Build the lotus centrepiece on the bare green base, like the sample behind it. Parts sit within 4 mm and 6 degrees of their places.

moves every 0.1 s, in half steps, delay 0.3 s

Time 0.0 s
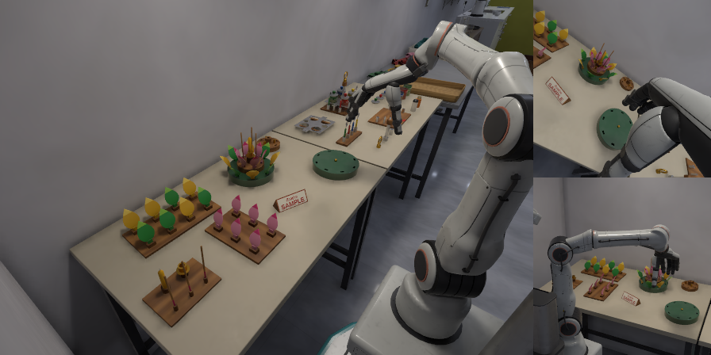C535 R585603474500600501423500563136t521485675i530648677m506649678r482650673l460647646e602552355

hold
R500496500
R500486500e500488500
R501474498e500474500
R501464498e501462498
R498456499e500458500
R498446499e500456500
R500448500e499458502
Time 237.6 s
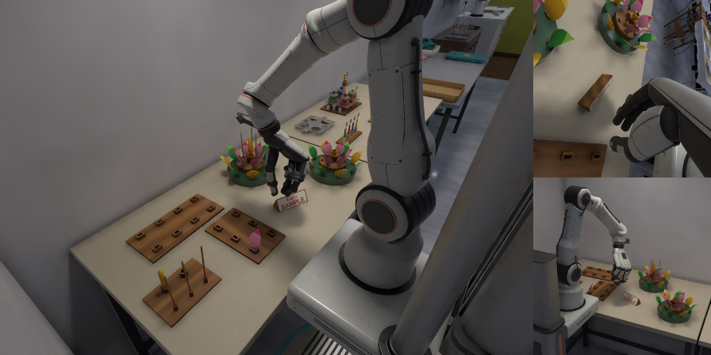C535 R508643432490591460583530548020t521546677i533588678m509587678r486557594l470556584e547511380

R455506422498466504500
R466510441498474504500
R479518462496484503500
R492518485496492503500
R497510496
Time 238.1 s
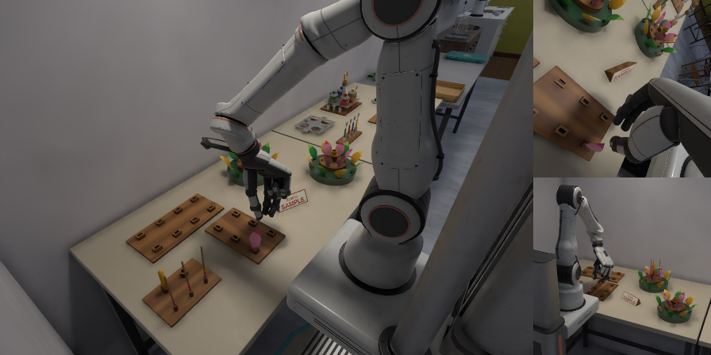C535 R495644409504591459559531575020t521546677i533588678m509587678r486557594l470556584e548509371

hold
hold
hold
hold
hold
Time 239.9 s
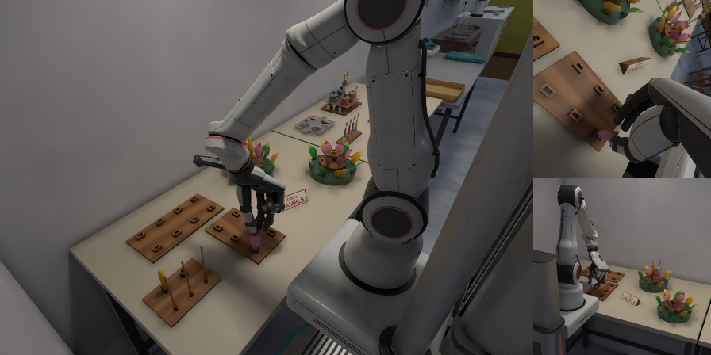C535 R492653403506591458554532578020t521546677i533588678m509587678r486557594l470556584e543510372

Rt500504500i500495500m500494500
Rt500504500i500495500m500494500
Rt500504500i500495500m500494499
Rt500505500i500495500
Rt499500500i500495500m499499500
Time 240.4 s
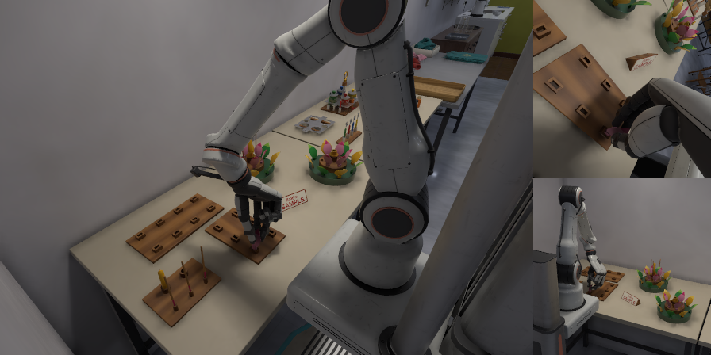C535 R490658401506591458554532578005t522553677i533581678m509578678r486557594l470556584e537512373

Rt500503499i500499500m499497499r500500499
Rt501508497i499498499m499495498r500501497l500500498
Rt502514496i499497498m500493497r500500496l501500496
Rt501514496i499496498r500500496
R502498501i499495498m499493497r500500496l501501496
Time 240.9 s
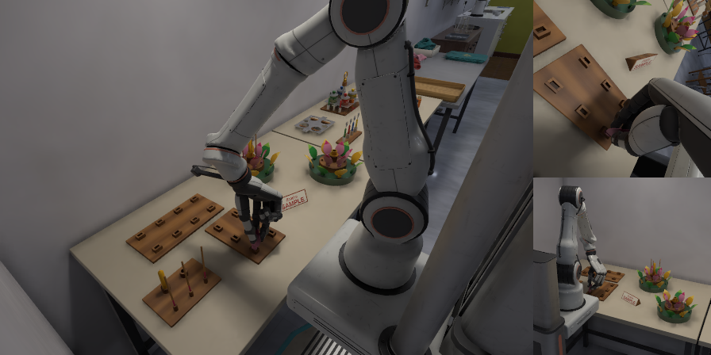C535 R490658401505591458554532578000t521554677i534576678m509575678r486557594l470556584e537512373

R502486501r500500496l501501496
R502470501m499492496r500500496
R502454501r500501496l500501497
R503444504500498500500r500501496l500501497
R514440525500486500500
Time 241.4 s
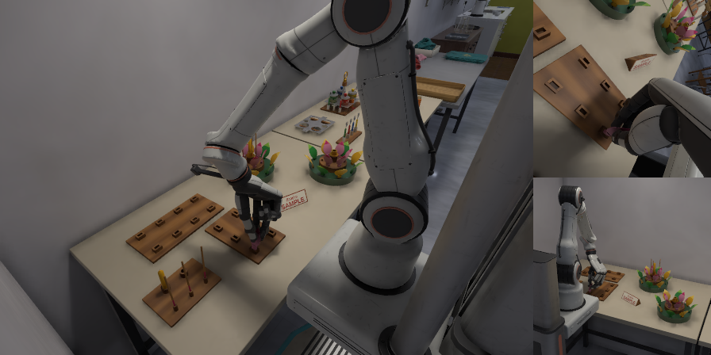C535 R490657401505591458554532578000t522556677i533576678m509574679r486557587l470557578e538511373

R528444551500472500500r499501496l500501497
R539460572501460498500
R546476585501452498500
R547488591501448498500r500502499l500501499
R551494592503446499500
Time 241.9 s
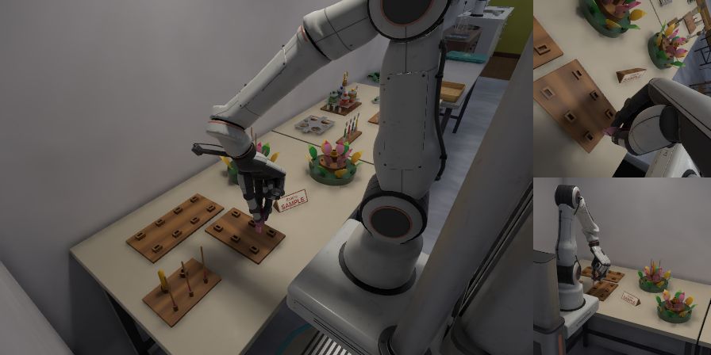C535 R494642409511591460542532585000t522556677i533576678m509574678r486558582l470558574e550509369

R551496592504446500500
R553496593504446500500r499502499
R553498593504446500500
R551498592506446501500
R551498588506448501500
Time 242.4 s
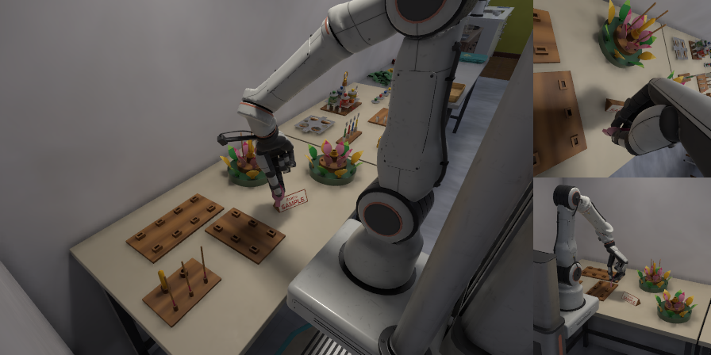C535 R508640434528591470498532595000t522556677i533576678m509574678r486560580l469559572e557508367

R550498585504450500500
R547498579504454502500
R541498569504458502500
R539498563504462502500
R537498563504464502500
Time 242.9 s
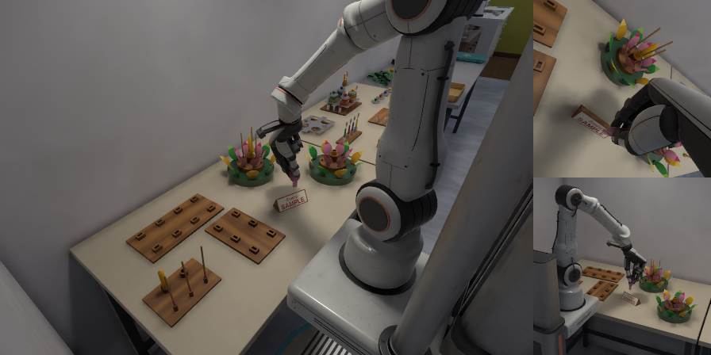C535 R521639459539591487454531583000t522556677i533576678m509574678r485561579l469559572e558508370

R536498560504466502500
R535498557504466500500
R535498557504466500500
R535498557502466501500
R535498557502466501500
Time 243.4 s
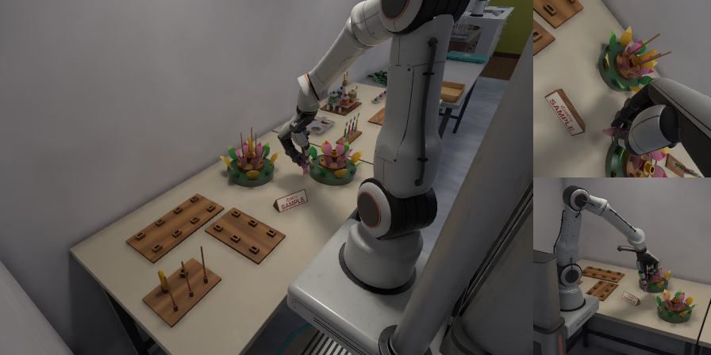C535 R532639478539592504426529561000t522556677i533576678m509574678r485561579l469559572e558509379

R538498561502464501500
R542500570502458501500
R547502574500456500500
R546506572500458500500
R537510558502466501500
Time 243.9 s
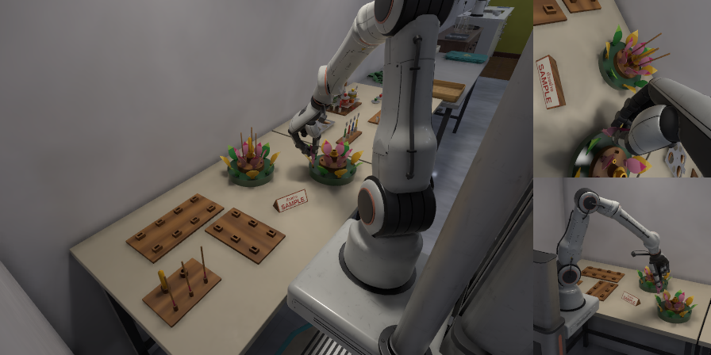C535 R541639494536592516411528537000t522556677i533576678m509574678r485561579l469559572e559512389

R523520534502480501500
R509522514500492500500
R502514501
R499502497503498499500
hold
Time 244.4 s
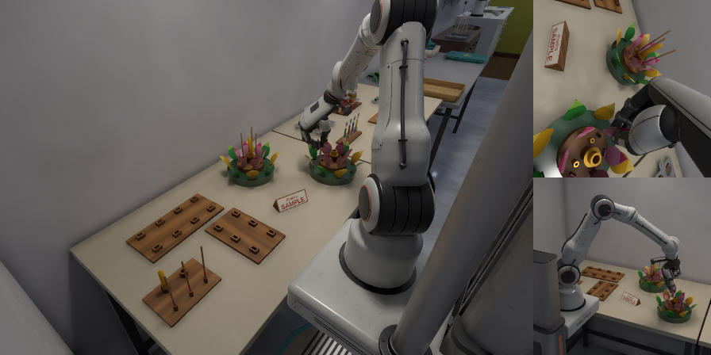C535 R549643510529592525404527509000t522556677i533576678m509574678r485561579l469559572e563520407

hold
R502498496
R505500496498498499500
R507500495498496499500
R508500493498494499500
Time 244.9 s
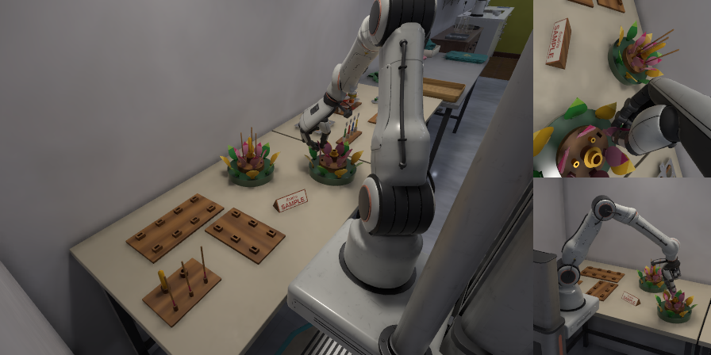C535 R549643510529592526404527509000t522556677i533576678m509574678r485561579l469559572e563520407

R508500493498494499500
R508500493498496499500
R506500494498496499500
R504502497
R502506501
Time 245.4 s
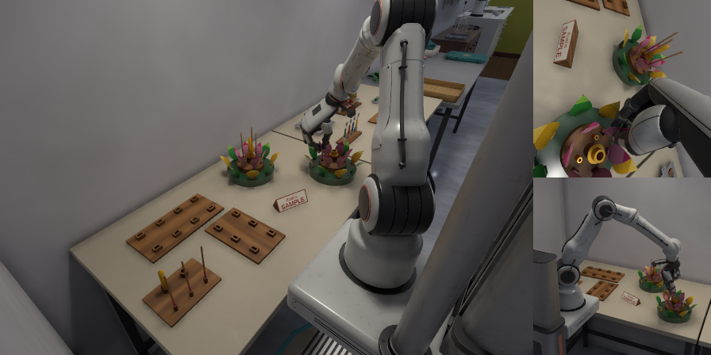C535 R551644509528592526404528504000t522556677i533576678m509574678r485561579l469559572e564520408

R499506502
R499506502
R499504502
R499506502
R497506501
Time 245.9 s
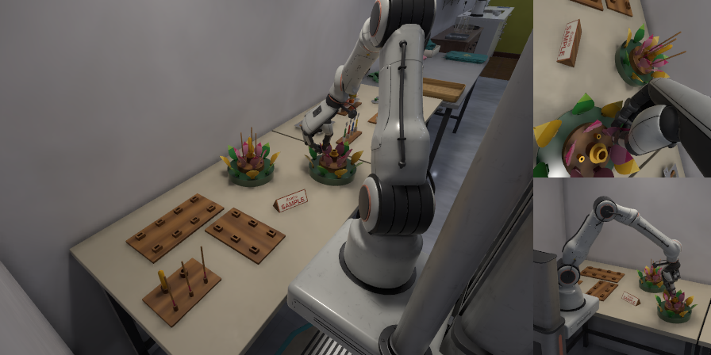C535 R552645509528592526404529503000t522556677i533576678m509574678r485561579l469559572e564520409

R497506501
R499506497
R500508496
R500510496
R501508498
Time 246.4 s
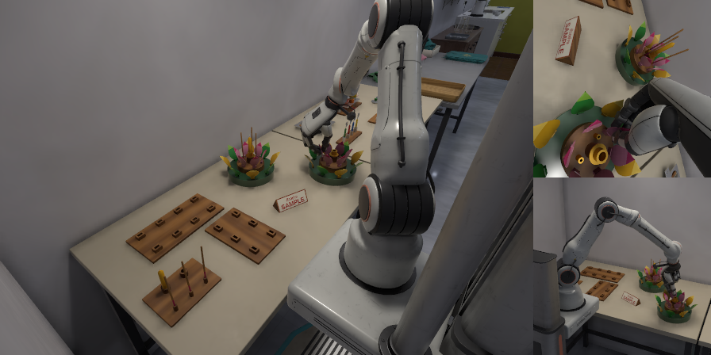C535 R551647510529592526404529503000t522556677i533576678m509574678r485561579l469559572e564521410

R501504498
Rt500513495
hold
hold
hold
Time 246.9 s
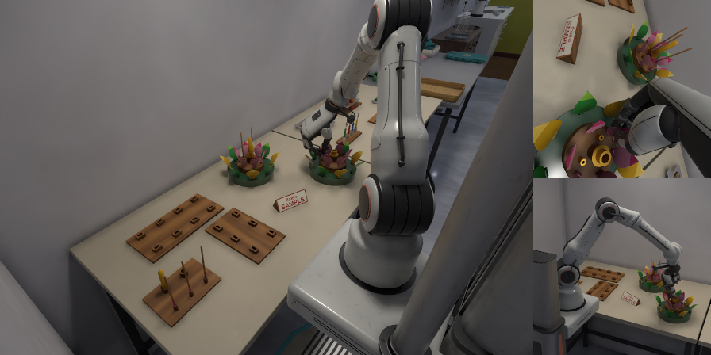C535 R551650509529592526404529503000t522556677i533576678m509574678r485561579l469559572e564522411

hold
R500498496
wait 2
R499498497t500511496m499494497
Rt500505499i500498500m500497499
R497498496t500499500i500501500m500501500
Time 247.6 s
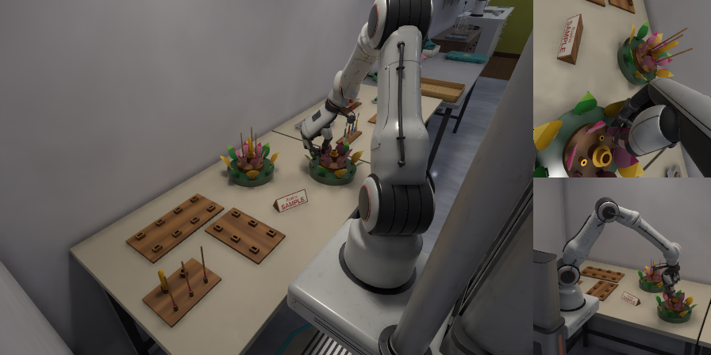C535 R551650509528592526404529503000t521556676i533576678m509574678r485561579l469559572e564522411

hold
R498498499t500499500i500502500m500502500
Rt500498500i500503500m500502500
Rt500496500i500504500m500504500
Rt500493500i500506500m500509500r500498506l501498505
Rt500496500r500498505l500498504
Rm500505500r500497510l501497508
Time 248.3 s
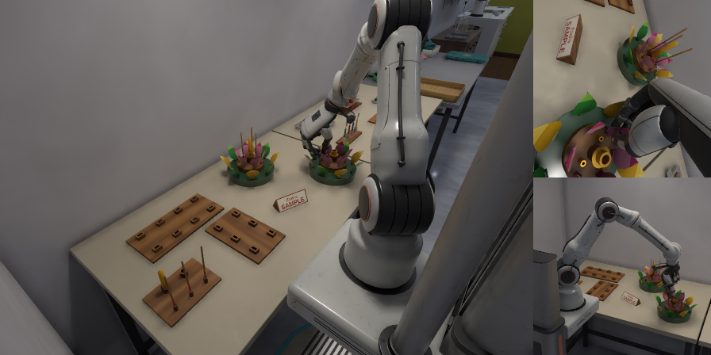C535 R551650509528592526404529503003t521553677i533579678m509577678r485561579l469559572e564522411

Rl500499505
Rr500500505l500500504
R499498497r500500503l501500502
Rr500500503l501500502
R498498499l501500502
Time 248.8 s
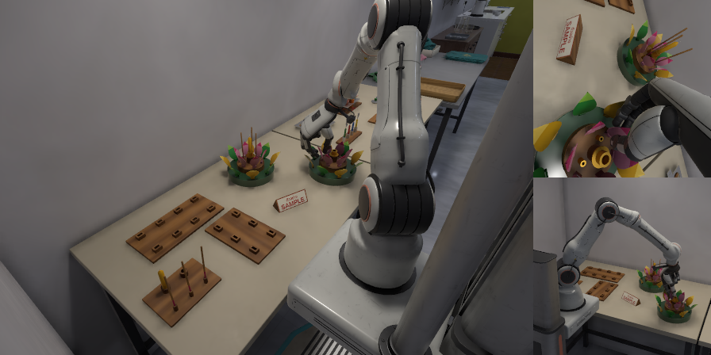C535 R551650509528592526404529503015t521548677i534584678m509585678r486557589l469556580e564522411

R498498499r500500502l500500502
hold
Rl501499501
R496490498l501499501
R489478499
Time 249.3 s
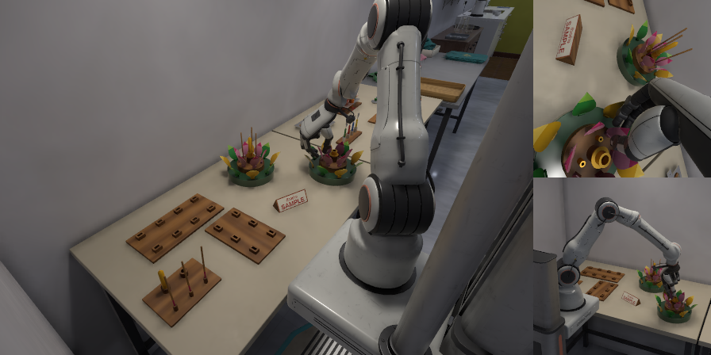C535 R551650509528592526404529503015t521548677i534584678m509585678r486558593l469556583e564522411

R484468501
R482464500
R477458497
R474452493
R477460488
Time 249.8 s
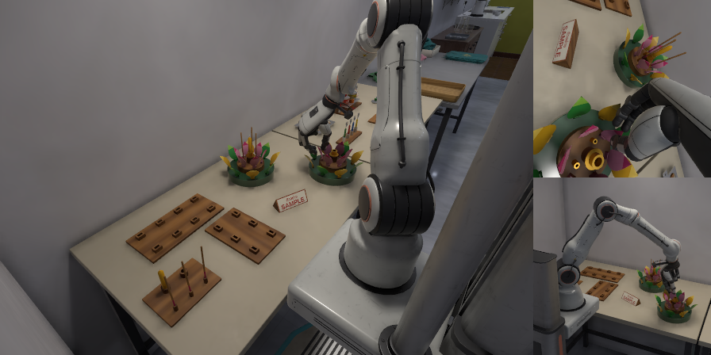C535 R548645509528592526404529503015t521548677i534584678m509585678r486557594l470555584e563521409

R482470483
R489484487
hold
R501498498
hold
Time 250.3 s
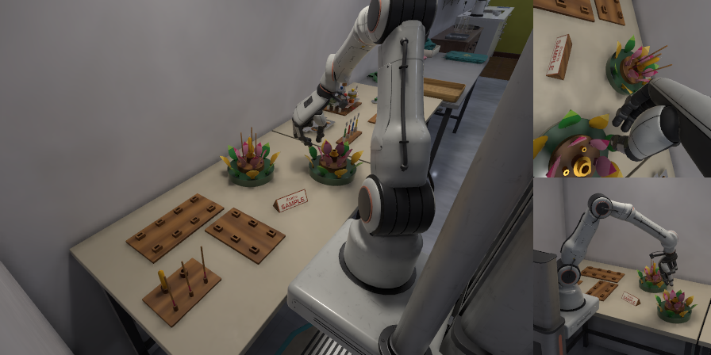C535 R542635507528592526404529503015t521548677i534584678m509585678r486557594l470555584e561518404

hold
Rt500496501i500506502m500498498
Rt499481503i499524504m498486485
Rt500463503i497542503m498474459
Rt500447499i494552498m499481442
Rt501458497i490540495m501493448
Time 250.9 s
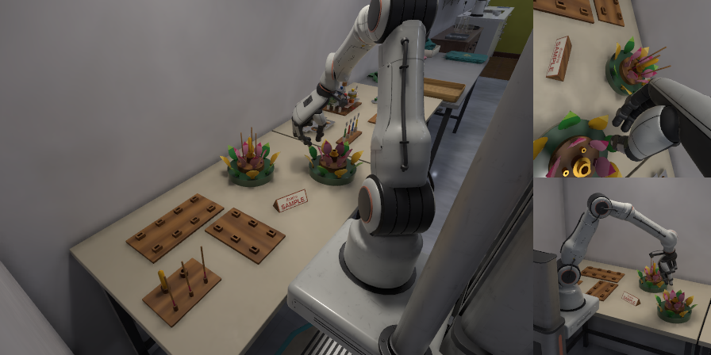C535 R542635507528592526404529503016t521548677i534585679m509584678r486557594l470555584e561517403

Rt501471495i492523494m502500471
Rt500487497i494508497
Rm501500495
hold
Rt500503501i499499500
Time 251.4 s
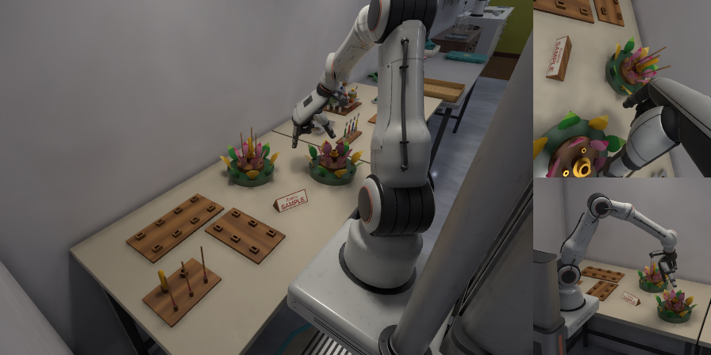C535 R542635507528592526404529503092t522490677i524645678m508562611r486557594l470555584e561517403

R490500485500496500500t500509502i500492502
R478500468499494502500t500514501i500489501
R466500453498490504500t500512501i500487501
R461500445497488505500t500510500i500488500
R454502437495486504500t500511500i500488500
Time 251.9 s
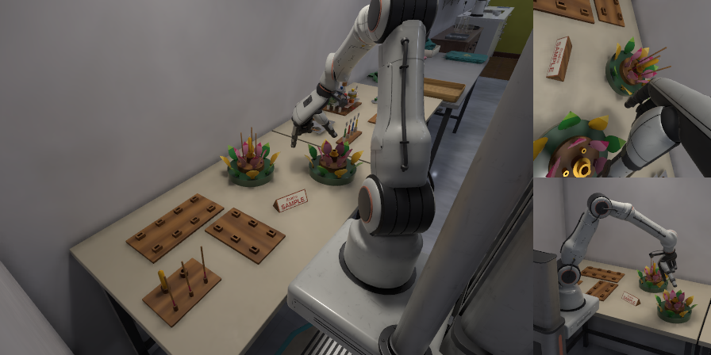C535 R542635506528592526404529502094t521488676i521645677m509562606r486557594l470555584e561517402

R445502428494484506500t500510500i500488500
R442502422494482506500t500510500i500488500
R439502418494482506500t500510500i500488499
R437504417493480505500t500509499i500488492
R437504417492480507500t500508499i500488485
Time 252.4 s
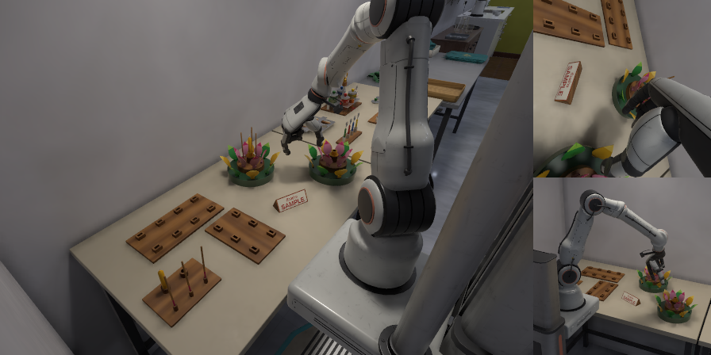C535 R530636491522594527404525490065t521507677i522624678m509562606r486557594l470555584e559513394

R437504417492482507500t500508494i502488480
R437502417492482507500t500510487i502490486
R437502417490480506500t501509483i502490493
R437504417491480504500t500504491i501491499
R437504417493482505500t501506490i500495500
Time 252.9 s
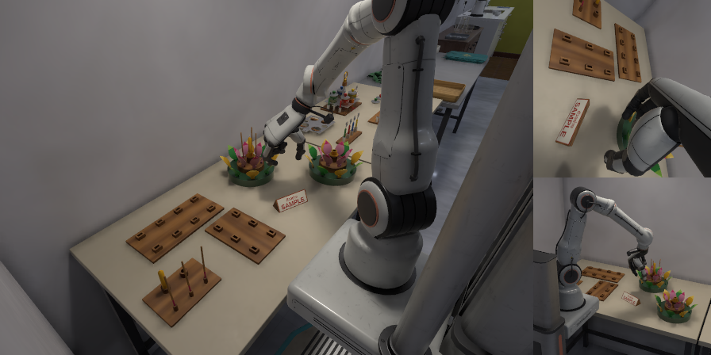C535 R512637468512596525406520471041t521520675i522603663m509562606r486557594l470555584e557510384

R437504417492482507500t502510494i501497500
R436504419490480506500t502511494i500499500
R435504418490480506500t501508498
R436502419491480504500t500498499i500498499m500500499
R436502419491480504500t500496500i500499500
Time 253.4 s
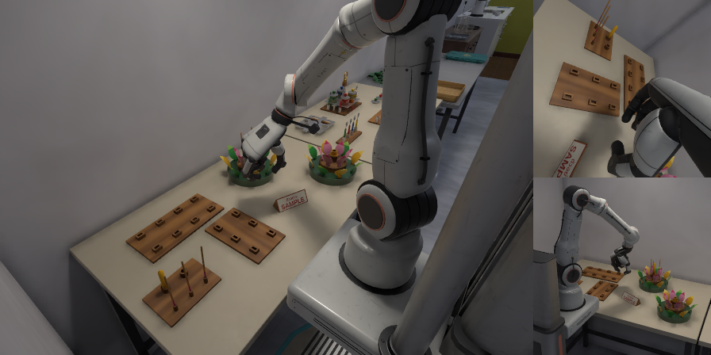C535 R495638446505598521412514454022t523533657i524592657m509561606r486557594l470555584e555509378

R435504418490482506500t500502500
R435504418488482505500t500503499i500497499r500500499l500500499
R436504419489480503500t500503500i500500499m500500501r500499500l501500500
R436504419491480504500t500502500i500501500
R435504418491482504500i500501501l500500501
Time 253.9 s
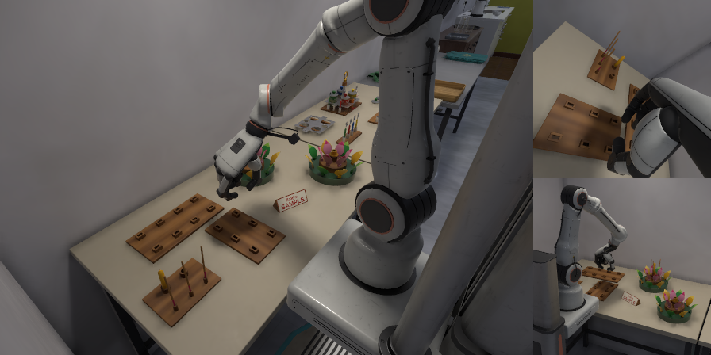C535 R477640423499599514422508438018t524537655i524591657m509561605r486557594l470555584e552509376

R434502420489482503500
R436502421489480503500
R436502421489480503500
R437504422489482503500l501500500
R437504422489482503500
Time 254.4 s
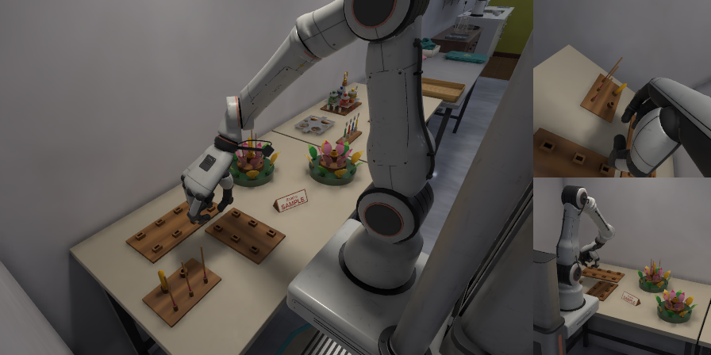C535 R460641401497600506434503425013t524542654i525591657m509561606r486557594l469555585e543511377

R440504425492482503500
R441504428492484503500
R448506436492486503500
R455508444492488503500
R467514460495490502500
